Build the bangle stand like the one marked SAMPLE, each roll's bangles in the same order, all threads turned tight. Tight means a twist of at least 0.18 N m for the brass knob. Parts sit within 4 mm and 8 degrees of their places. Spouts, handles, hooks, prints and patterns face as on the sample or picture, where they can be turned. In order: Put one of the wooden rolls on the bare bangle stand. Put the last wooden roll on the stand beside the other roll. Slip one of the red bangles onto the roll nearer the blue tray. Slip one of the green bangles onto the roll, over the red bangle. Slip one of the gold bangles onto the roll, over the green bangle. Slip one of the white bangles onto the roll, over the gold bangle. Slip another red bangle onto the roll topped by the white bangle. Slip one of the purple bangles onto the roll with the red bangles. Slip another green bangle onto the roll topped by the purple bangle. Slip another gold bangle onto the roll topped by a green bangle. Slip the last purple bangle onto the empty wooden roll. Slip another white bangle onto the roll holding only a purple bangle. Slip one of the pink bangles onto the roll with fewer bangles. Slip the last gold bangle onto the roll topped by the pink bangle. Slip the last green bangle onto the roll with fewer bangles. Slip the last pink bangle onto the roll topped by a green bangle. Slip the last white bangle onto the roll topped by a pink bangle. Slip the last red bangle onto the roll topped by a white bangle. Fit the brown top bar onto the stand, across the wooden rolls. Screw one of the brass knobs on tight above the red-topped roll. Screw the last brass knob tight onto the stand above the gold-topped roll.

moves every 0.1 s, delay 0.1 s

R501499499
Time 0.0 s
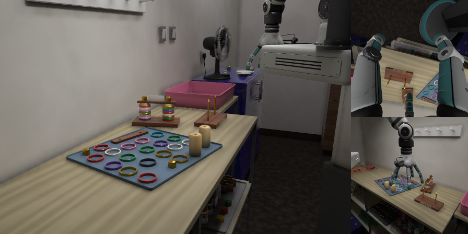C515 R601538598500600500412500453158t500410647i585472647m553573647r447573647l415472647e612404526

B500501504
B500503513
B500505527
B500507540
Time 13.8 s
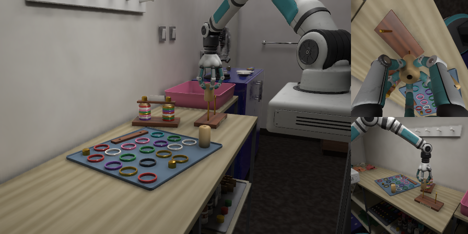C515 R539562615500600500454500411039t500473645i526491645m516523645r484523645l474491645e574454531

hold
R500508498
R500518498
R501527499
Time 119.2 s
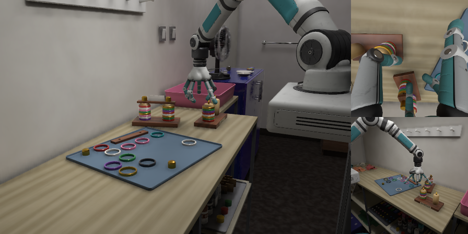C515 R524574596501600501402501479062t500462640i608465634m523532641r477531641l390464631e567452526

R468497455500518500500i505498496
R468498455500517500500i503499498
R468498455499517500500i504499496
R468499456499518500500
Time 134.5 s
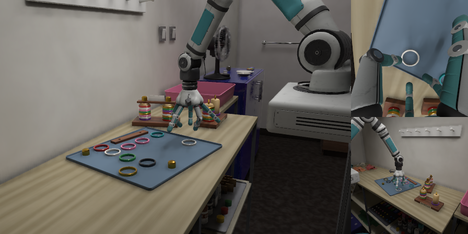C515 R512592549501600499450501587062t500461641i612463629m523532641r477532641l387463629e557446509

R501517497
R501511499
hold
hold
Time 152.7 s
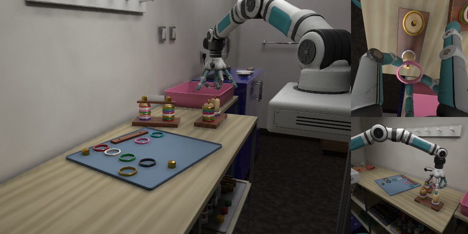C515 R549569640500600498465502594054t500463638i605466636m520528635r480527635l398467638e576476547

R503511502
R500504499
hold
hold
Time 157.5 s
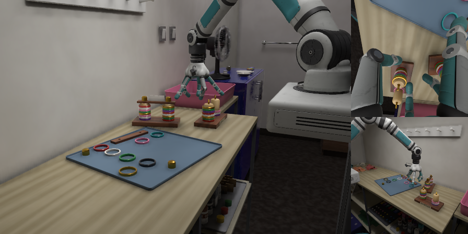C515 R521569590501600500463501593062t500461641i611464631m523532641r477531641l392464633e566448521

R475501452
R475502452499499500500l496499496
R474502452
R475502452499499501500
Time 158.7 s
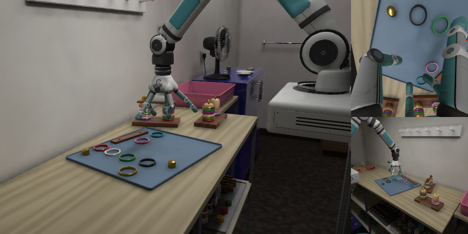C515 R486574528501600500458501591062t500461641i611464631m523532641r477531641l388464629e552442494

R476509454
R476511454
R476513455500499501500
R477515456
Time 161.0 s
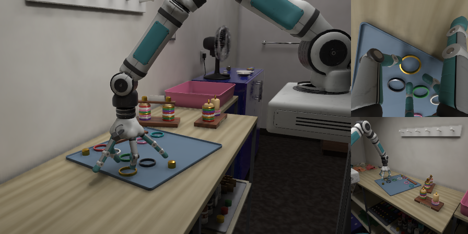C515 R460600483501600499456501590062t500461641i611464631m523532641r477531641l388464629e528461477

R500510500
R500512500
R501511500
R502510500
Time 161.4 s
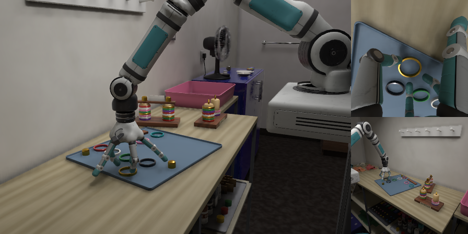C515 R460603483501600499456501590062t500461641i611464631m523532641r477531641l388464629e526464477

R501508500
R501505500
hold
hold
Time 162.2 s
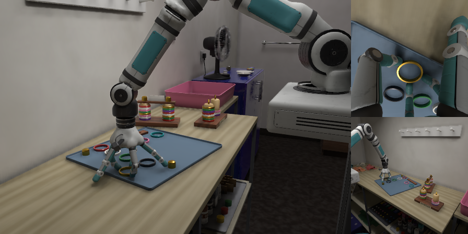C515 R460607483501600499456501590055t500463637i612464630m521529636r479528637l388464629e524466477

Rt500501503i500500499m498498500r500499501l501500501
Ri497501502m498497500r501499501l504501504
R500499502i496501504l506502505
R501494502501500501500t500504499i497501502m498496497r502498498l506502505
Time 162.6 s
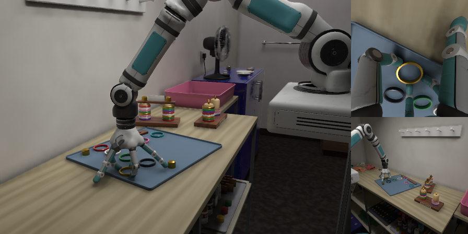C515 R460607483501600498456502590055t500463637i609464632m521529636r480528635l388464630e524467477

R501484502i499500501l505502504
R502472502t500505497i498501501l506502504
R507461509i497501503m498497499l506502504
R511455518t500504498i499501501
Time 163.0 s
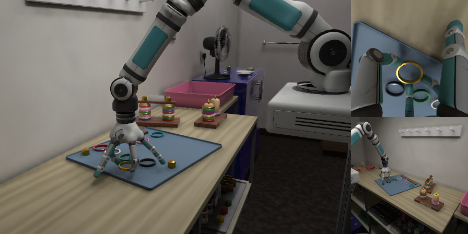C515 R460601483500600499456501590054t500464638i607465635m520528634r480527634l396466636e527462477

R516457528
R520464535
R523470540500501499500
R524475542
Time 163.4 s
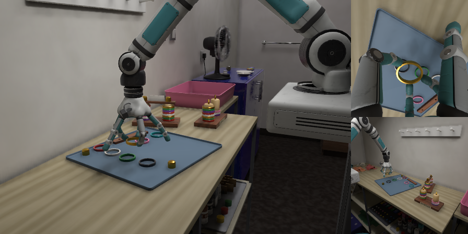C515 R466584494500600499456501590054t500464637i605466636m520528635r480527634l400468639e538450481

R525479544500501500500
R526482545500501500500
R527484546501501500500
R527486546501501500500
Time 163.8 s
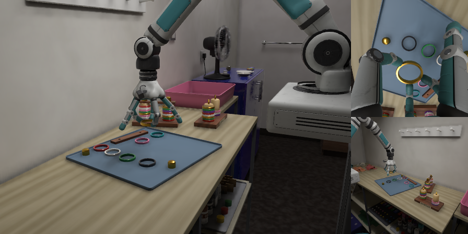C515 R477575513500600499457501590054t500464637i606466636m520528635r480527634l400468639e548443488

R527488546500501499500
R527489547500501499500
R526491548501502500500
R527492547
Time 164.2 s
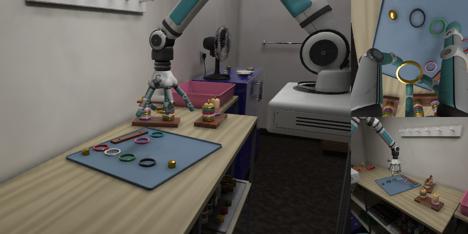C515 R488569533500600499458501591054t500464637i606466636m520528635r480527634l400468639e555440495

R527492547
R527493547500501500500
R527494547
R527495547501501499500
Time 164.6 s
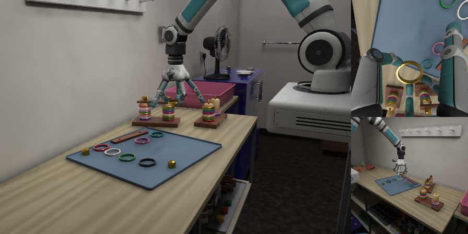C515 R500566553500600499460501592054t500464637i606466636m520528635r480527634l400468639e561440503

R527496547501501499500
R527496547
R527496547500501500500m499497499r500498500
R527497547
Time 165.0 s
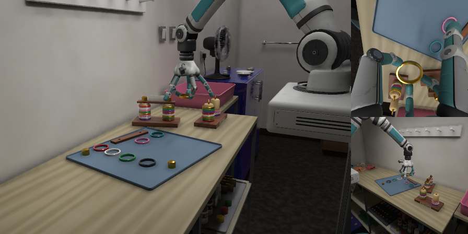C515 R511565574501600499461501592054t500464637i606466636m520528635r480527634l400468639e565443511

R527497547501502500500
R528497547
R527498547
R527498547500501500500
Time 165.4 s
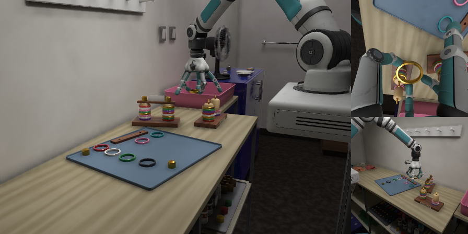C515 R523564594500600499463501593054t500464637i606466636m520528635r480527635l400468639e568448521

R527499546
R527499546501501500500
R527500546
R526501546501501500500
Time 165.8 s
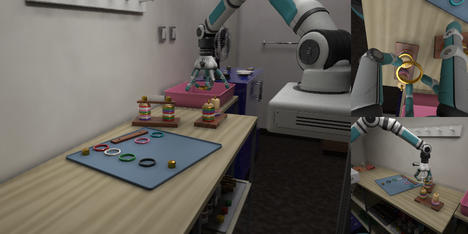C515 R535563615500600499464501593054t500464637i606466636m520528635r480527635l400468639e572456532

R526504546
R525508543
R520515534
R514518523
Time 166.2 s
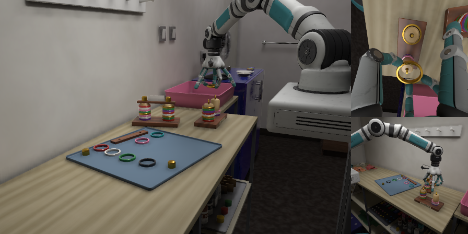C515 R546566635500600499465501594054t500464637i606466636m520528635r480527635l400468639e576470544

R507516511
R503511503
R501505499
hold
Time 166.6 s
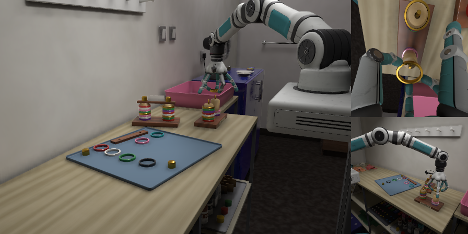C515 R550573642500600499465501594054t500464637i606466636m520528635r480527635l400468639e577480549

R500499499
hold
hold
hold
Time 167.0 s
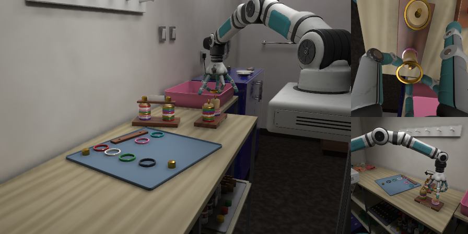C515 R550573642500600499465501594054t500464637i606466636m520528635r480527635l400468639e577480549

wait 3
R500499498
R500499497
R500499497
hold
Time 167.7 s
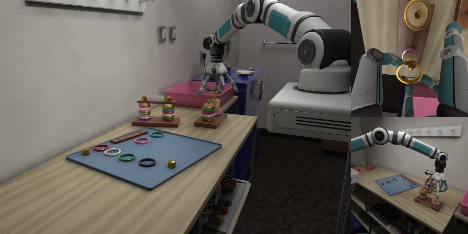C515 R550574642500600499465501594054t500464637i606466636m520528635r480527635l400468639e577480549

hold
R500508499
R500519499
R500528499
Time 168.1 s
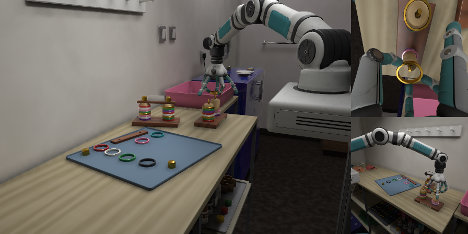C515 R550576641500600499465501594054t500464637i606466636m520528635r480527635l400468639e577480549

R500531499r502499499
R500532498
R500529498
R500521499
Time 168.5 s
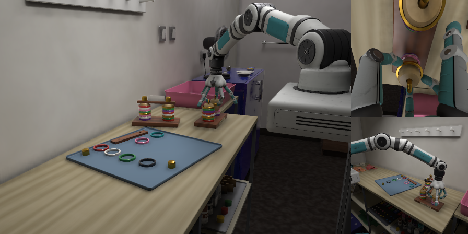C515 R549590642500600499465501594054t500464637i606466636m521528635r480528635l400468639e576488551

R501513499
R501505499
hold
hold
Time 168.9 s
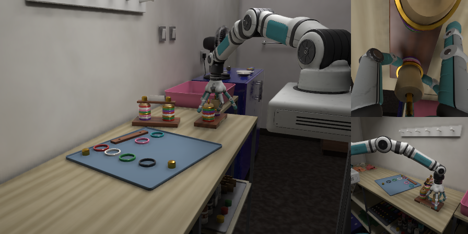C515 R550596642500600499465501594054t500464637i606466636m521528635r480528635l400468639e576492552

R500499498t500503499m499498499r500498500
R500500498t500501500m500499500r500499500
R500499499t500500501m500500501r500500501
R501495499t500499501m500500501r500501501
R501485499t500499501m501501501r500501501
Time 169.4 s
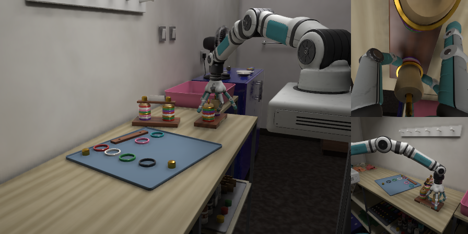C515 R549596642500600499465501594056t500463638i606466636m521529636r480528636l400468639e576492552

R500474498t500499502m501501502r499501502
R499460496t500497504m502503505r498503505l499500499
R496452492t500498502i504499497r498503504l494498496
R487457480i505498495l491497494
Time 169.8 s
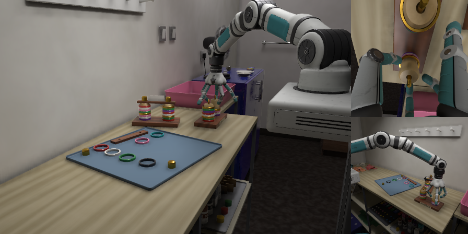C515 R549583641500600500465500594061t500460641i606466636m523531640r478531639l399468638e576485550

R478469467t500501499l492497494
R472480458499499500500l494498495
R470487455499498500500i502499498l497499497
R469491455500497500500
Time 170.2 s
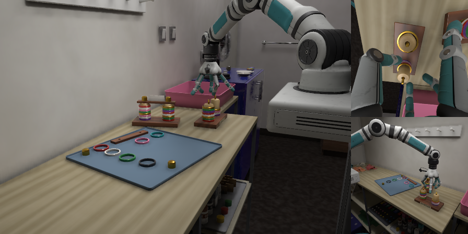C515 R539571627500600499464501593062t500461641i607466635m524532641r478532640l390465632e573468542

R469493455500496500500l497499497
R469496454499496500500
R469498454499497500500l496499496
R469498454500497500500
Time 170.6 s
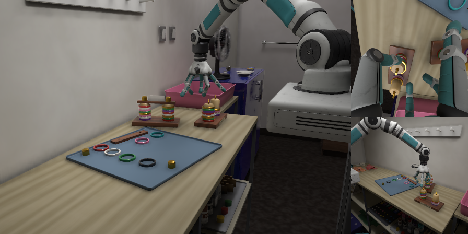C515 R525569607500600499459501591062t500461641i606466635m524532641r478532640l390464632e568457531

R470498454500497500500
R470499454499497500500
R469500455499496500500
R469500455500496500500
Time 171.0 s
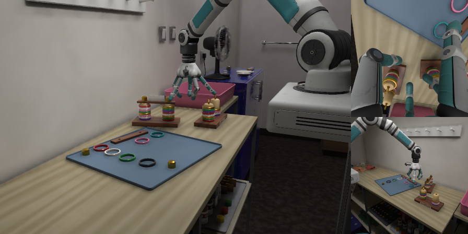C515 R511569588501600499455501589062t500461641i606466635m524532641r478532640l389464631e563451521

R470500455500497501500
R470501455499497501500
R470502455499497500500
R470504455500496500500
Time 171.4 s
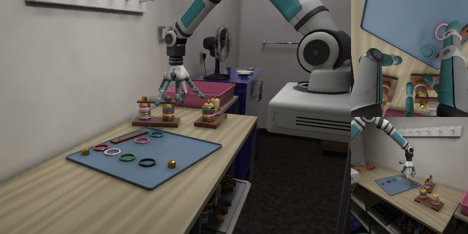C515 R497570569501600499450501587062t500461641i606466635m524532641r478532640l389464631e557448512

R469504456500496501500
R470504456499497501500
R470506456499497500500
R470508456500496500500
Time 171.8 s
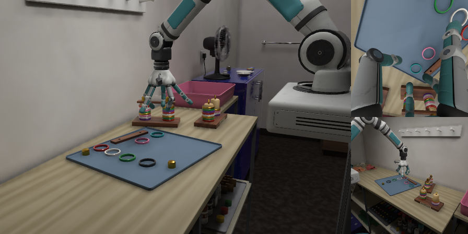C515 R484572549501600499446501584062t500461641i606466635m524532641r478532640l389464631e551447505

R470509456500496500500
R471511457500497501500
R471514458499497501500
R472518459499497501500
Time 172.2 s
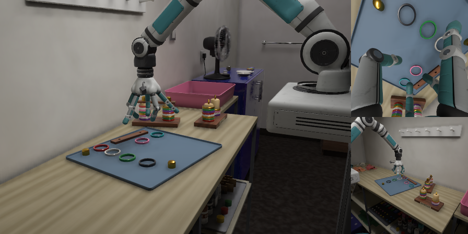C515 R470577531501600500442501581062t500461641i606466635m524532641r478532640l389464631e543450497

R474522460500497500500
R477528465
R481533472499499501500
R488532482
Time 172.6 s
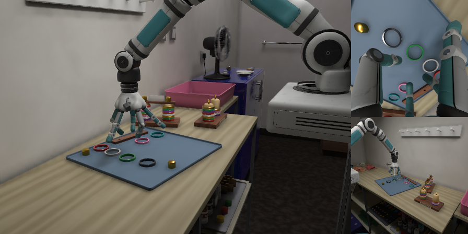C515 R458588514502600500439501579062t500461641i606466635m524532641r478532640l389464631e533458491

R495527492
R499518497
R502511500
hold
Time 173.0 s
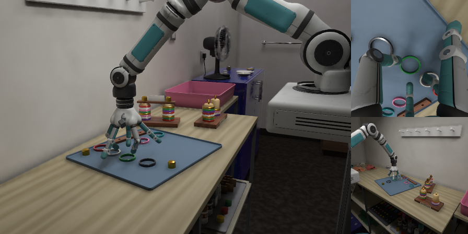C515 R456599510501600499439501579062t500461641i606466635m524532641r478532640l389464631e527466490

R501500501
hold
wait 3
R502499501
R502499502
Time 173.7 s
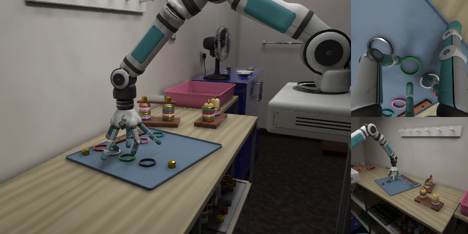C515 R456600511501600499439501579062t500461641i606466635m524532641r478532640l389464631e527467491

R502499502
hold
hold
R501505501
